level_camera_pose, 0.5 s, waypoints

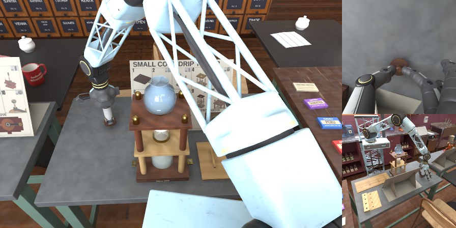R -268 727 695, 0 100 0, -34 0 94, 12, tips 0 -19 175, 30 110 167, 0 17 178, -30 112 168. Camera 765, 0 71 70, 100 -1 0
R433682424500600500466500594012t500500500i500500500m500500500r500500500

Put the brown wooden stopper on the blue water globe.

R433672423500600500466500594000t500510496i500488507m500483493r500488507
